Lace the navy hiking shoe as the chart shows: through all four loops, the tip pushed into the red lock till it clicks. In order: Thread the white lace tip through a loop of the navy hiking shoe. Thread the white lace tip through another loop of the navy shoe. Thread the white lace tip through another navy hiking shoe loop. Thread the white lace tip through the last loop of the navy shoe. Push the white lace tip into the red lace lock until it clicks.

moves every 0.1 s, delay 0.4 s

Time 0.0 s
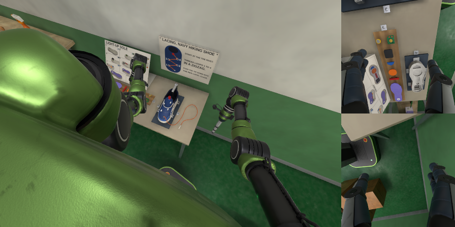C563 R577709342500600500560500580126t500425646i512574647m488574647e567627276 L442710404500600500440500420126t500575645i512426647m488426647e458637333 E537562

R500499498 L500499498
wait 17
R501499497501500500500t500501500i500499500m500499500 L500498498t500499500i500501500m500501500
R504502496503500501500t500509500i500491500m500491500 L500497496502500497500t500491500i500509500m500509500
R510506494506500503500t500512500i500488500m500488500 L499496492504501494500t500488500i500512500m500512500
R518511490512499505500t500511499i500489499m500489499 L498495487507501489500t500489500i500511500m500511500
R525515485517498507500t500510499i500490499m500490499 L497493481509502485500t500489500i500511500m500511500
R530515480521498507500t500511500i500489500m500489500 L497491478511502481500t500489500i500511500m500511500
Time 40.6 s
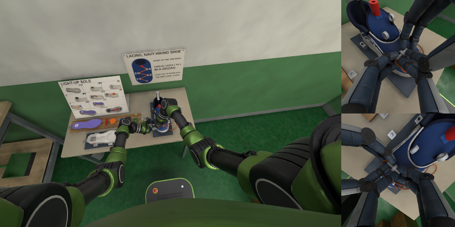C560 R481727364489595528552482584000t500493645i512508646m488503644e535649288 L472730362554559560574502432000t500505645i512493648m488498646e439653266 E492560

Rt500515492i500485493m500493496 L501498499t500512502i500493500m500492501
Rt500509496i500489495m500497499 Lt500512502i500497500
Rt500504499i500492497m500501501 Lt500512503
Lt500512503
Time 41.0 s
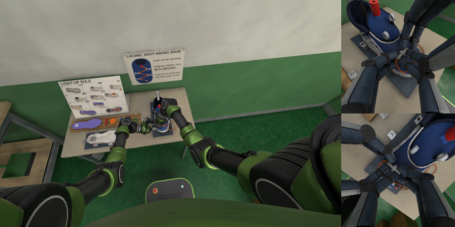C560 R481727363489595528552482584000t500495644i512507646m488501643e535649288 L472730362554559561574502432004t500509643i512487646m488488646e439653266 E492560

R503499499 L501499498t500502501
R504499500 L499498498t500498500
R506498500 L497497497t500496500
R509498501 L496496496
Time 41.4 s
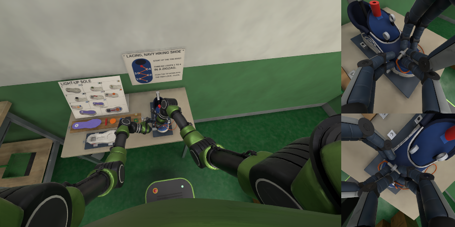C560 R481727364489595528552482584000t500494645i512508646m488502644e535649288 L472730362554558561574502432017t500520646i512485646m488486647e439653266 E492560

R512497501 L496496495t500498500
R513497500502501500500 L496495494
R513498499506501499500 L496495494
R512498498511502499500t500508497i500491496m500497499 L497494495
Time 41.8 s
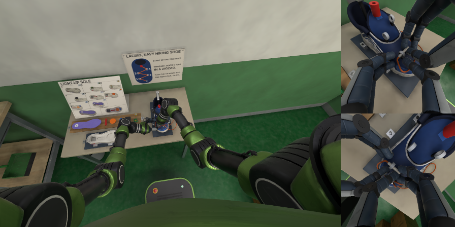C560 R483727364489595528552482584000t500494645i512508646m488502644e535649287 L472729362554559560574502432014t500517646i512485646m488486647e439653265 E492560

R510498498516502499500t500510495i500490495m500496498 L497494496
R509497497520503500500t500506497i500492496m500499499 L497493497
R508496496522503500500 L497493496
R507496495522503499500t500505498i500491496 L497493496
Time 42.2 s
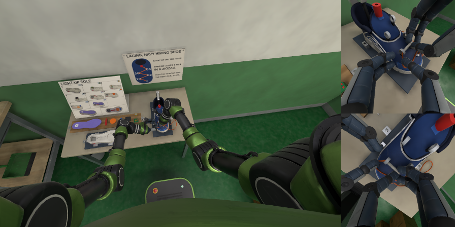C560 R488726364490593535553475581000t500494645i512507646m488502644e538651284 L470727360554558560574502432013t500516646i512485646m488486647e439654263 E492560

R507496495522503499500m500499500 L497493496
R507497496521503499500 L497494497
R506497497517502500500 L498495497
R504498498512502500500 L499496498
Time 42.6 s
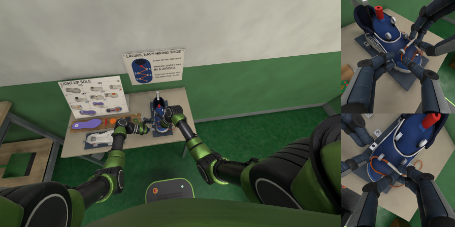C560 R490725364491583555555458572000t500494645i512508646m488502644e543655271 L469725359554559560574502432013t500516646i512485646m488486647e439654260 E492560

R502498498507501500500
L500499499
hold
hold
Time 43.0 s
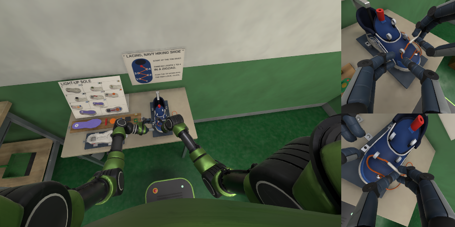C560 R492724364494570571556444561000t500494645i512508646m488502644e547657262 L468724359554559561574502432013t500516646i512485646m488486647e439655259 E492560

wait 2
R503499499 L501497499500500501500
R505499499 L502495499500500502500
R509498499 L505492500499500503500
R512497498 L507490500498499504500
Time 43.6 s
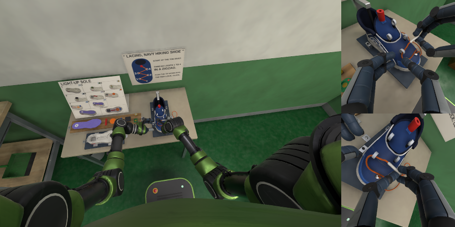C560 R492724364494568573557442559000t500494645i512508646m488502644e548657260 L468724359554559561574502432013t500516646i512485646m488486647e439655259 E492560

R515496498 L508488500497499506500
R517496497 L509487500496499507500
R517496498 L511486501496499508500
R517496498 L513488501495499509500
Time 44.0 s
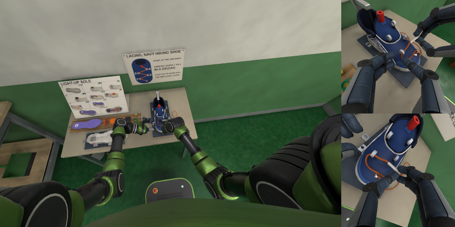C560 R494723364494568573557442559000t500494645i512508646m488502644e549657259 L469722359552561560574503432013t500516646i512485646m488486647e440655258 E492560

R517496498 L514489502494499511500
R517496498 L515489502494498511500
R517497497 L515489502494498511500
R516496498 L514490501494499511500
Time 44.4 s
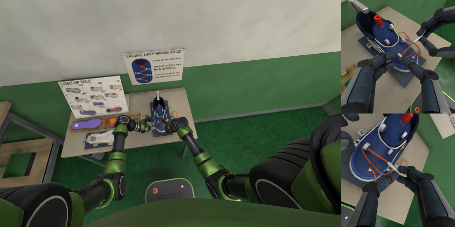C560 R500722363494568573557442559000t500494645i512508646m488502644e550657257 L472718359545568557574507433013t500516646i512485646m488486647e441656256 E492560

R513497498 L512492501495499509500
R509498499 L509494501496499506500
R505499499
hold
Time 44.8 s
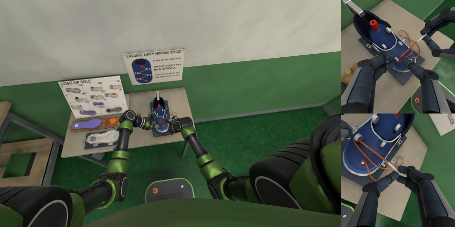C560 R505721363494568573557442559000t500494645i512508646m488502644e552657254 L477715360535578553574512434013t500516646i512485646m488486647e443655257 E492560

L500499499500500501500
hold
hold
R500499499
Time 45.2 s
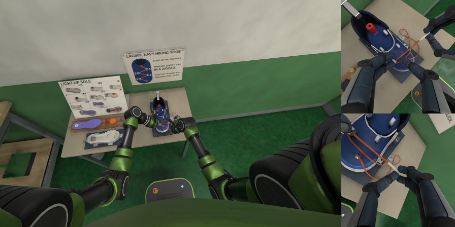C560 R508721363494568573557442559000t500494645i512508646m488502644e552657253 L479713360530581550574513434013t500516646i512485646m488486647e444655258 E492560

hold
hold
R499499499
hold
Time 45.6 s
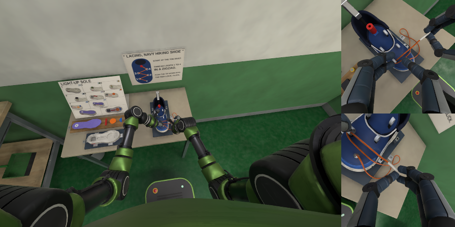C560 R508721363494568573557442559000t500494645i512508646m488502644e552657253 L479713360529581550574514434013t500516646i512485646m488486647e444655258 E492560

hold
Rt500505498i500490495
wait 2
R502499499
R505498499
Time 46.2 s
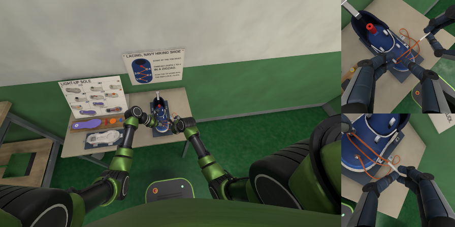C560 R507721363494568573557442559000t500494645i512508646m488502644e552657253 L479713360529581550574514434013t500516646i512485646m488486647e444655258 E492560

R510497498
R514497498
R517496498 L501499499
R518496498
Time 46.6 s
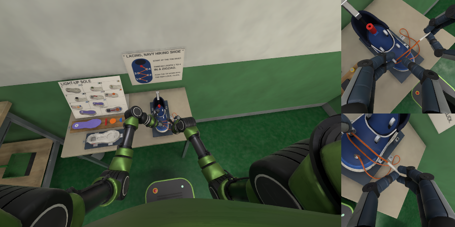C560 R508720363494568573557442559000t500493645i512507646m488502644e552657253 L479713360529581550574514434013t500516646i512485646m488486647e444655258 E492560

R519496498 L501498499
R519496497 L501498499499500501500
R519496497 L501498499
R518495498
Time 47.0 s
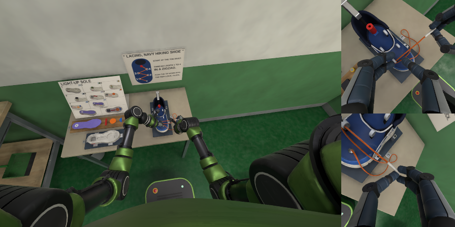C560 R513719362494568573557442559000t500493645i512507646m488502644e553657251 L479713360529581550574514434013t500516646i512485646m488486647e444655258 E492560

R518495498 L501498499500500501500
R519496498 L502498499
R519496497 L502498499500500501500
R519496498
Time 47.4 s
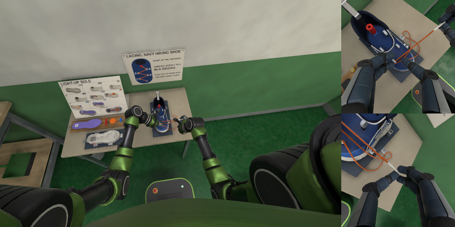C560 R520718362494568573557442559000t500493645i512507646m488502644e553657248 L479713360529582549574514434013t500516646i512485646m488486647e444655259 E492560

R518495498 L501498500499500501500
R518495498
R518495498 L501498500
R519496498 L501499499500500501500
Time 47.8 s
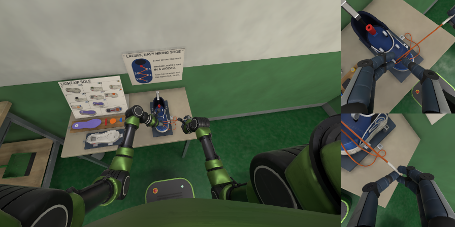C560 R526717361494568573557442559000t500493645i512507646m488502644e553657246 L480713360528582549574515434013t500516646i512485646m488486647e444655259 E492560

R519496497 L501498499
R519496497 L501498499500500501500
R518496497 L501498499499500501500
R518496498
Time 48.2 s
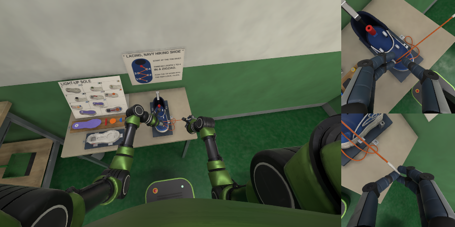C560 R532715361494568573557442559000t500493645i512507646m488502644e553657245 L480712361527583549573515434013t500516646i512485646m488486647e444655259 E492560

R519496498 L501499499499500501500
R519495498 L501499499
R518496498 L501498499500500501500
R518495498 L501498499500500501500
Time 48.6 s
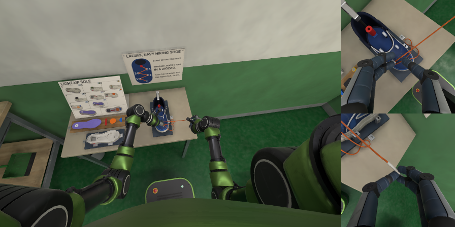C560 R539714360494568573557442559000t500493645i512507646m488502644e552657244 L480712361526584548573515434013t500516646i512485646m488486647e445655260 E492560

R518496498 L501498499
R519495498 L502498499499499501500
R519495498
R518495498
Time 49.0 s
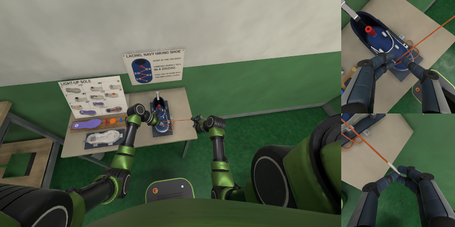C560 R545713360494568573557442559000t500493645i512507646m488502644e551657244 L480712361525584548573516434013t500516646i512485646m488486647e445655260 E492560

R518496498 L501498499500500501500
R518496498
R519496497 L501498499500500501500
R519496497
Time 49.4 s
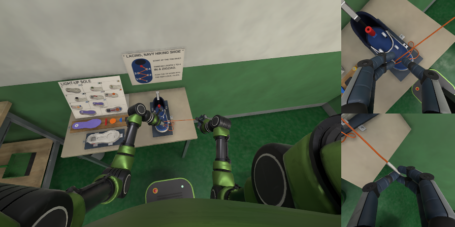C560 R551712360494568573557442559000t500493645i512507646m488502644e550657244 L481711361524585547574516434013t500516646i512485646m488486647e445655260 E492560

R519496497 L501498500499500501500
R518496498
R518495498 L501498499
R518495498 L501499499500500501500
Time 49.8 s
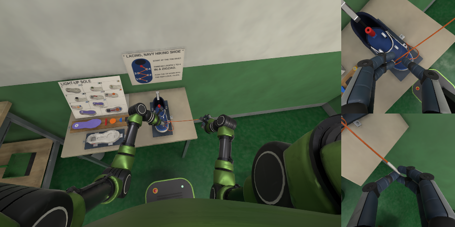C560 R558711359494568573557442559000t500493645i512507646m488502644e550657245 L481711361523585547573516434013t500516646i512485646m488486647e445655260 E492560

R518495498 L501498499500500501500
R519496498
R519496498 L501498499500500501500
R518496498
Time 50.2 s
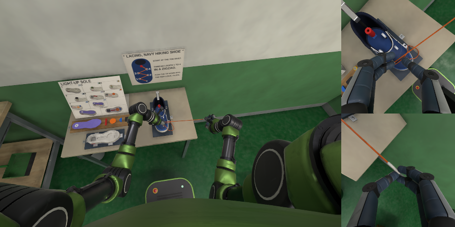C560 R565709359494568573557442559000t500493645i512507646m488502644e550657246 L482711361522586546573517434013t500516646i512485646m488486647e445654261 E492560

R518496497 L501498499499500501500
R518495497 L501498499
R518495497 L501498499499500501500
R518495498 L501499499
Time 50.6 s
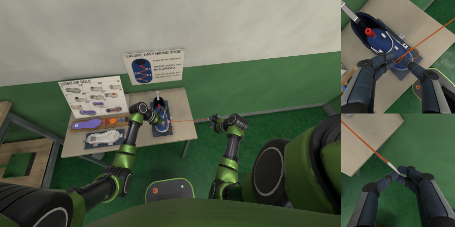C560 R570708358494568573557442559000t500493645i512507646m488502644e550657249 L482710361521586546573517434013t500516646i512485646m488486647e446654261 E492560

R518495498 L501498499500500501500
R518496498 L501498499500500501500
R518496498
R519496498 L501498499500500501500
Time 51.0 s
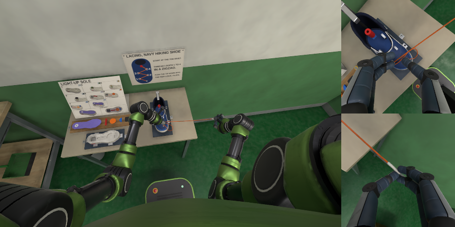C560 R577707358494568573557442559000t500493645i512507646m488502644e551657251 L482710361520587545573517434013t500516646i512485646m488486647e446654262 E492560

R519495498
R519495497 L501498499499500501500
R518495497
R518495497 L500498499499499501500
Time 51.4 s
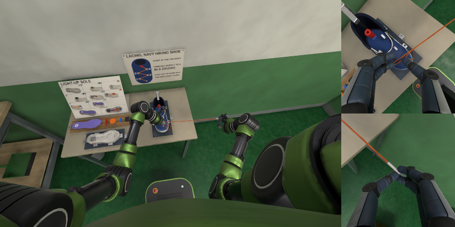C560 R583706358494568573557442559000t500493645i512507646m488502644e552657253 L483710361520587545573518434013t500516646i512485646m488486647e446654262 E492560

R518495498 L500499499
R518496498 L501498500500500501500
R518496498 L501498500500500501500
R518496498
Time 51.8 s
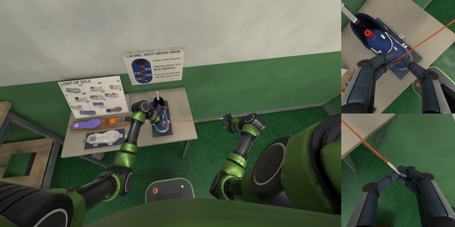C560 R590704357494568573557442559000t500493645i512507646m488502644e553657255 L483709361518588544573518434013t500516646i512485646m488486647e446654262 E492560

R518495498 L501498499
R518495497 L501498499500500501500
R518495497 L501498499499500501500
R518495498
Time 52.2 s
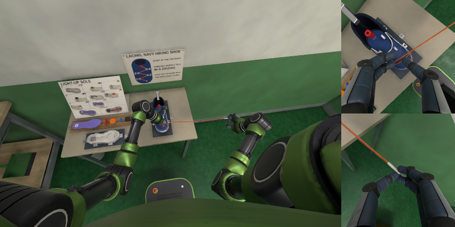C560 R596703357494568573557442559000t500493645i512507646m488502644e556657258 L483709361517588544573519434013t500516646i512485646m488486647e447654263 E492560

R518496498
R518496498 L500499499500500501500
R518495497 L500498499
R518495497 L501498499500500501500
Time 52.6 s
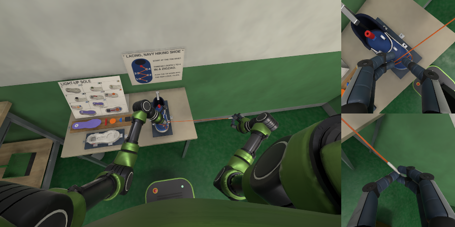C560 R602702356494568573557442559000t500493645i512507646m488502644e558657261 L484709361516589543572519434013t500516646i512485646m488486647e447654263 E492560

R517495497
R517495498 L500498499
R513496498 L500498499499500501500
R510497498
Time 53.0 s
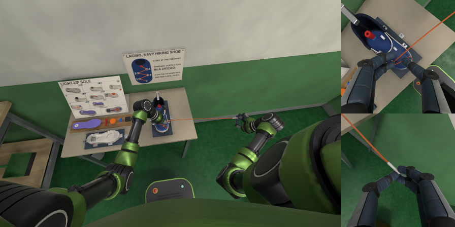C560 R608701356494568573557442559000t500493645i512507646m488502644e562656263 L484708361515589543572520434013t500516646i512485646m488486647e447654264 E492560

hold
hold
hold
hold
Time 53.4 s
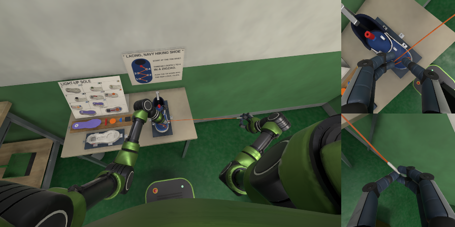C560 R614700355494568573557442559000t500493645i512507646m488502644e564656265 L484708361515589542572520434013t500516646i512485646m488486647e447653264 E492560

hold
hold
L498500498
hold
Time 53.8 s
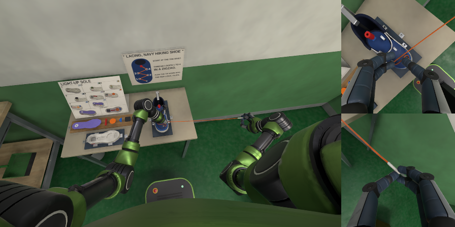C560 R614699355494568573557442559000t500493645i512507646m488502644e565656265 L484708361514590542572520434013t500516646i512485646m488486647e447653264 E492560

hold
L499499499
hold
hold
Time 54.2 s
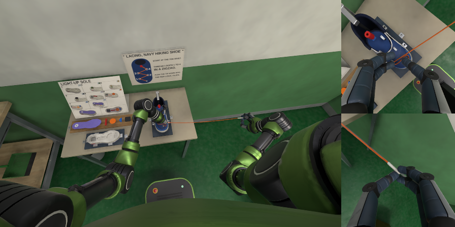C560 R614699355494568573557442559000t500493645i512507646m488502644e565656265 L484708361514590542572520433013t500516646i512485646m488486647e447653264 E492560

R498499499
R492500499
R485501500 L500500499
R473503502 L500501499
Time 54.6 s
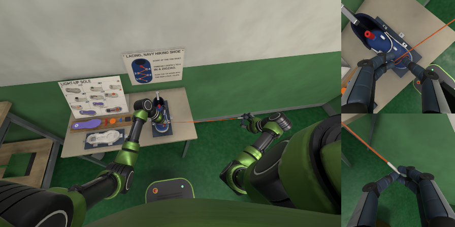C560 R614699355494568573557442559000t500493645i512507646m488502644e565656265 L484708361514590542572520434013t500516646i512485646m488486647e447653264 E492560

R462505504 L501501499
R452508505502499501500 L501502499
R447509505504498502500 L502502499
R442511505508497503500 L502502499
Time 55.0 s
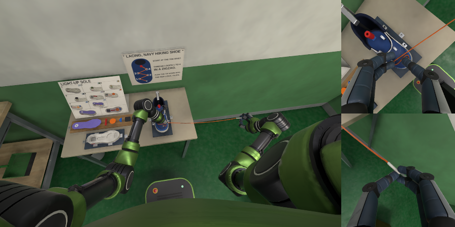C560 R610700356494569573557442559000t500493645i512507646m488502644e562656264 L484708361514590542572520434013t500516646i512485646m488486647e447653264 E492560

R439512506512496505500 L503502499
R436512506515495506500t500507498i500489495m500498499 L503503499
R435512506516494507500t500509496i500487494m500496498 L503503499
R434513506517494507500t500511495i500486493m500495497 L503503499
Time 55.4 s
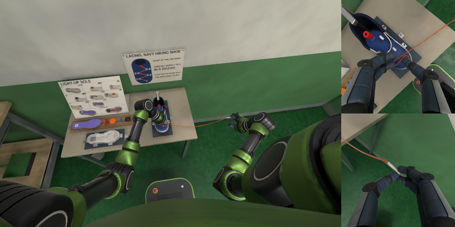C560 R593703358492566575557441558000t500493645i512507646m488502644e555657257 L485709361514590542572520434013t500516646i512485646m488486647e448653264 E492560

R434514506517493507500t500512494i500485493m500494497 L503502500
R434514506518494507500t500513493i500483491m500493496 L503502500
R435514506518494507500t500514493m500492496 L503503500
R434513506517494507500 L503503500
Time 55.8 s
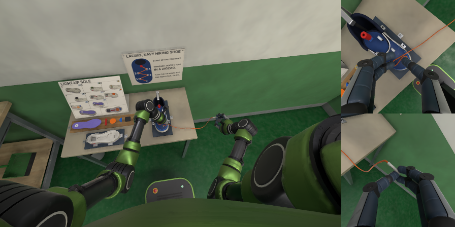C560 R568708361482549585558435549000t500494645i512507646m488501644e549657248 L487710361514590542572520433013t500516646i512485646m488486647e448653265 E492560

R434514506517493507500m500493497 L503503500
R434514507517493507500 L503502499
R435514507517493507500 L503503499
R437513506516494506500 L503503499
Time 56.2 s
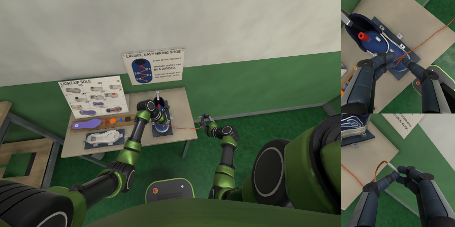C560 R546712364473529592560431540000t500495644i512507646m488500643e548657242 L488712362514590542572520434013t500516646i512485646m488486647e449653266 E492560

R440512504513495505500 L503503500
R447509501510496504500 L503503500
R455507498 L504503500
R466504497 L503502499
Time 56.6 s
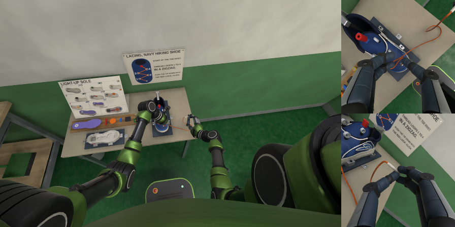C560 R526716367465511593563429532000t500495644i512507646m488500643e551657244 L489713362514590542572520434013t500516646i512485646m488486647e449653266 E492560

R476503496t500511495i500484492m500495497 L503502499
Rt500505498i500488495m500499500
R494500498t500504499i500490496m500501501
hold
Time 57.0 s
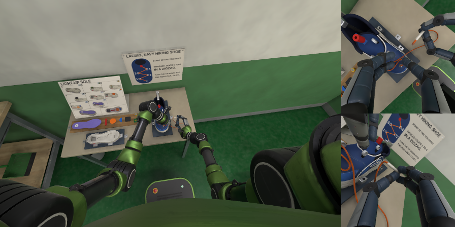C560 R509719367462502593564429528000t500495644i512507646m488500643e553657248 L490714362514589542572520434013t500516646i512485646m488486647e449653266 E492560

hold
Ri500491496
hold
hold
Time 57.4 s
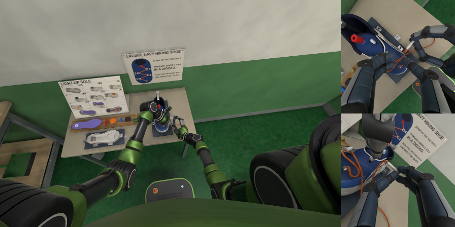C560 R507719366462502592564429528000t500493645i512507646m488502645e553657249 L491714362514590542572520433013t500516646i512485646m488486647e450652267 E492560

hold
R501499500
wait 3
L503500499500499500500
L507500499500498501500
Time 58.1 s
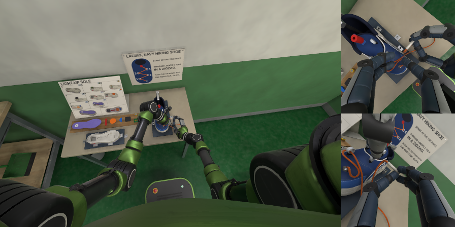C560 R507719366462502592564429528000t500493646i512507646m488502645e553657249 L491714362514590542572520434013t500516646i512485646m488486647e450652267 E492560

L513501500501496502500
L516502501501495502500
L516504501500495502500
L513505502500496501500
L509504502
